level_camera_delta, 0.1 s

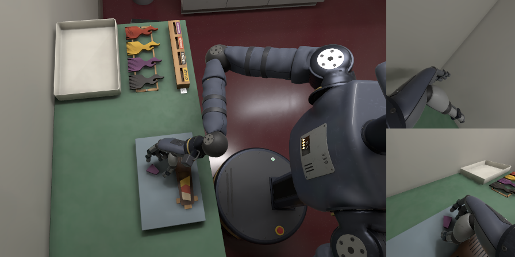R -60 833 183, -41 78 -48, -75 1 66, 36, tips 15 12 124, 15 82 125, 6 43 74, -10 40 66, -22 39 59. L -34 558 -154, -93 19 32, 34 8 94, 96, tips 15 12 123, 21 -106 124, 4 -106 125, -13 -107 122, -28 -104 102. Base. Camera 906, 6 93 35, 100 -7 0

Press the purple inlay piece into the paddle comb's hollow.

R500503501501502500499t500500500i500500500m500500500r500500500l500500500 L500500500 B500500500
